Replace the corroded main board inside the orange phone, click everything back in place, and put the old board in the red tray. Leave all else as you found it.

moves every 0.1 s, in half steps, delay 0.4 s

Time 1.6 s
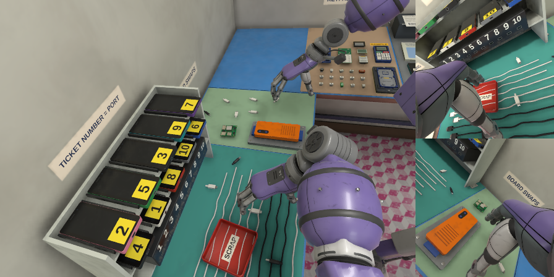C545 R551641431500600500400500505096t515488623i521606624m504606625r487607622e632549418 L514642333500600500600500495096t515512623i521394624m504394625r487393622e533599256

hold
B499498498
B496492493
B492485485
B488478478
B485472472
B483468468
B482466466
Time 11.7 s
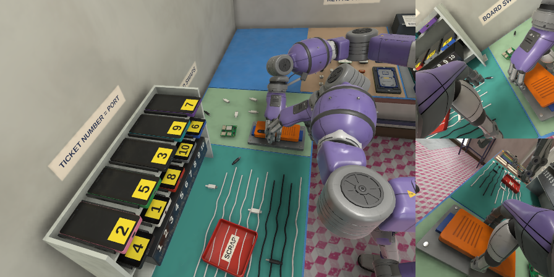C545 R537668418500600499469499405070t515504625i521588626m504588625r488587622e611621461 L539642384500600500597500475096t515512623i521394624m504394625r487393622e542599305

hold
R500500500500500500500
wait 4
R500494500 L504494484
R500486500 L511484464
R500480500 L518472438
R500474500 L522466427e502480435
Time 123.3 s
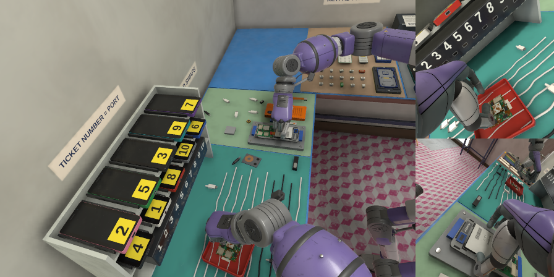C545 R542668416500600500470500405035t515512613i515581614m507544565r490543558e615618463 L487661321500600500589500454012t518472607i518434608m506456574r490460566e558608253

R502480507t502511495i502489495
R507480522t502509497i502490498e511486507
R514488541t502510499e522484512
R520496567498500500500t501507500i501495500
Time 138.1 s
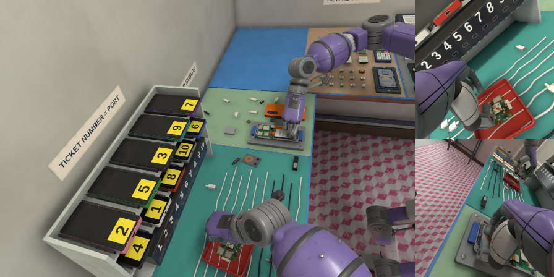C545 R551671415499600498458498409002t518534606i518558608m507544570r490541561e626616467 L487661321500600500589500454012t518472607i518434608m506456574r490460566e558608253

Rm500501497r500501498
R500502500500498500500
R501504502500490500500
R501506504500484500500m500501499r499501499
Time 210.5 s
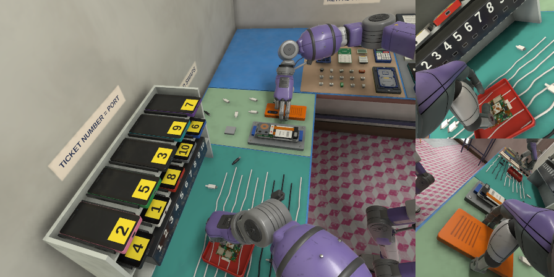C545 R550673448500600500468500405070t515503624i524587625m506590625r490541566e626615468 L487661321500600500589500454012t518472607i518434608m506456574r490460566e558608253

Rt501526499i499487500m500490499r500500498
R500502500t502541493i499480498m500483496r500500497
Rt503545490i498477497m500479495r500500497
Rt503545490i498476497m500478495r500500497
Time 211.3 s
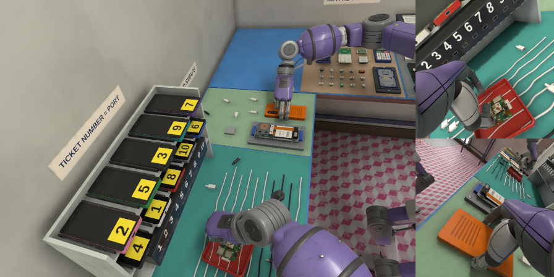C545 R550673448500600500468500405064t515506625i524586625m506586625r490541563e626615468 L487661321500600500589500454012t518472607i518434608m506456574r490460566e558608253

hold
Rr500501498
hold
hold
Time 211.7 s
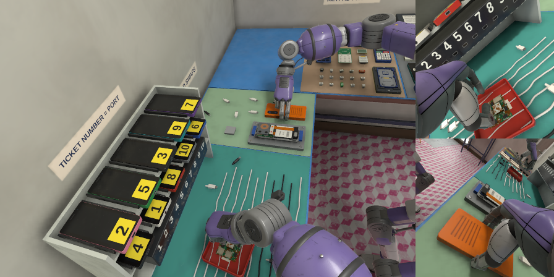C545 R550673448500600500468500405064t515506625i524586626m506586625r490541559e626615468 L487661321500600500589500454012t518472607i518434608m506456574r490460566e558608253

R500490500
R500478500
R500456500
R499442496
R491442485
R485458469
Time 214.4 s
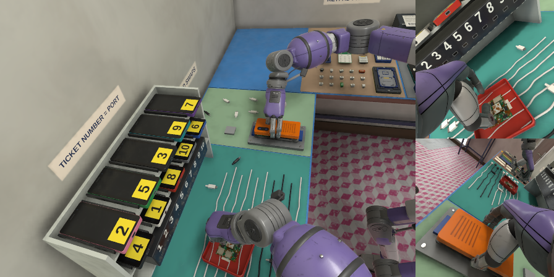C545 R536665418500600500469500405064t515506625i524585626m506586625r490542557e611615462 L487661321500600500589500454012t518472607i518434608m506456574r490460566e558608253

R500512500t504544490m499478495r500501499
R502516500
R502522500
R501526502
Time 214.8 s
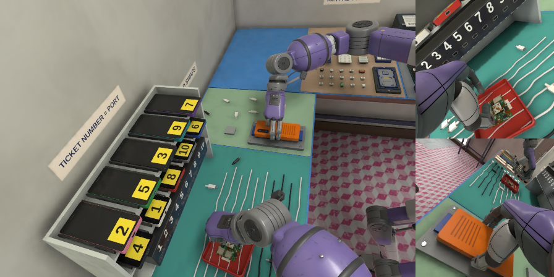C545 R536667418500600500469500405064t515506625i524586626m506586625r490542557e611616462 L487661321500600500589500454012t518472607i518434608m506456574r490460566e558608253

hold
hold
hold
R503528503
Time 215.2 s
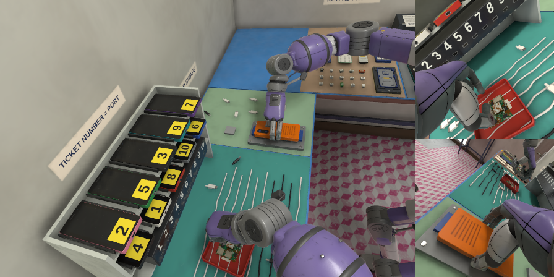C545 R536668418499600500469499405064t515506624i524585625m506586625r490543556e611616462 L487661321500600500589500454012t518472607i518434608m506456574r490460566e558608253

R503532503
R503534503
R503536503
hold
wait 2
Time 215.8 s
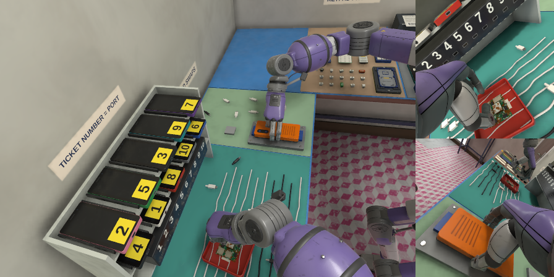C545 R536668418499600500469499405064t515506624i524585625m506585625r490543556e611616462 L488661321500600500589500454012t518472607i518434608m506456574r490460566e558608253

R503518503t501524498i499488499m500490499
R503504503t499500500i500499500m500499500
R503502503t500499500i500501500m500501500e501490502
R503502503t500499500i500501500m500501500e501490502
R503492503t500499500i500501500m500501500e502494500
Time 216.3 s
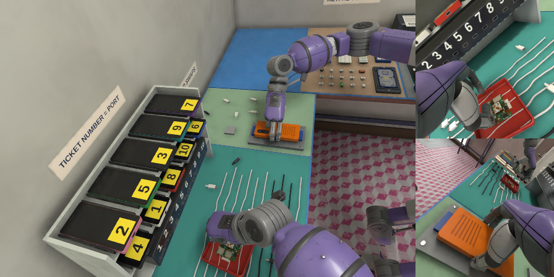C545 R536669418498600499469499405064t516505624i524585625m506585624r490543556e611617462 L488661321500600500589500454012t518472607i518434608m506456574r490460566e558608253

R501478502t501498500i500502500m500501500e502494500
R501456502t500493499i500507500m500507500r500498504e501480504
R505438503t500490500i500513500m500514501r500497506
R523430508t500488499i500512500m501517501r500497507
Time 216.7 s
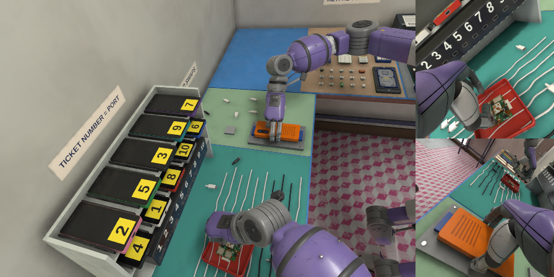C545 R536668418500600500469500405069t515503624i524588625m506588624r490543556e611615462 L487661321500600500589500454012t518472607i518434608m506456574r490460566e558608253

R538428514t500491499m501511500r500499506
R549434519i500504499m500504500
R551442519
R540460514r500500501
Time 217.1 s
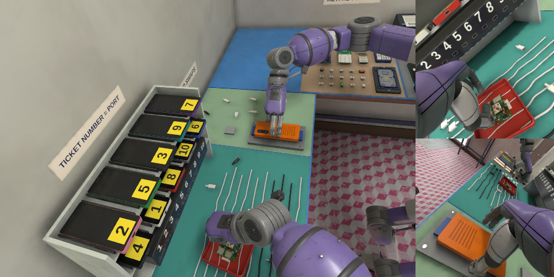C545 R537660418500600500469500405085t515496624i524597625m506596625r490541559e611612463 L487662321500600500589500454012t518472607i518434608m506456574r490460566e558608253

R526474511
R513486505
hold
hold
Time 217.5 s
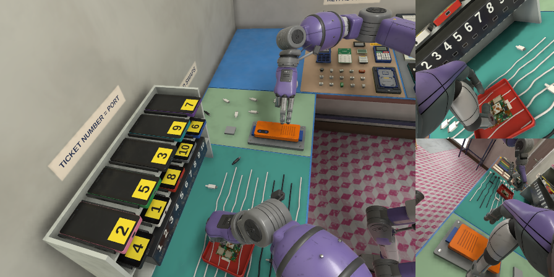C545 R546647422499600500469500405096t515487623i524605625m506607625r490540565e620607467 L487661321500600500589500454012t518472607i518434608m506456574r490460566e558608253

hold
hold
hold
hold
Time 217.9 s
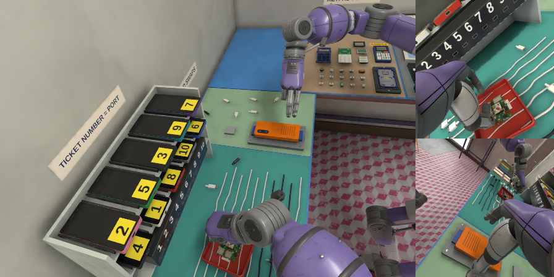C545 R549643423500600500469500405096t515487623i524606624m506607626r490540566e623606468 L487661321500600500589500454012t518472607i518434608m506456574r490460566e558608253

hold
hold
hold
hold
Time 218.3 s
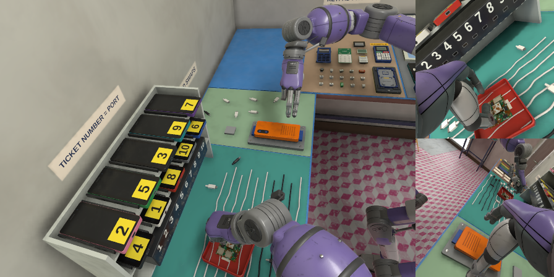C545 R549643423500600500469500405096t515487623i524606624m506607626r490540566e623606468 L487661321500600500589500454012t518472607i518434608m506456574r490460566e558608253

hold
hold
hold
hold
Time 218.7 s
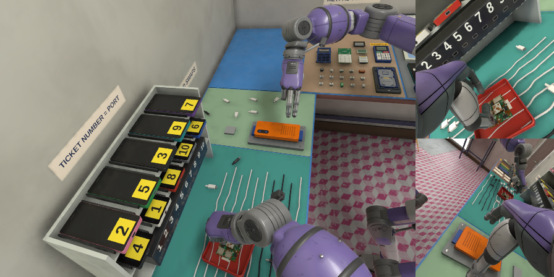C545 R549643423500600500469500405096t515487623i524606624m506607626r490540566e623606468 L487661321500600500589500454012t518472607i518434608m506456574r490460566e558608253

done
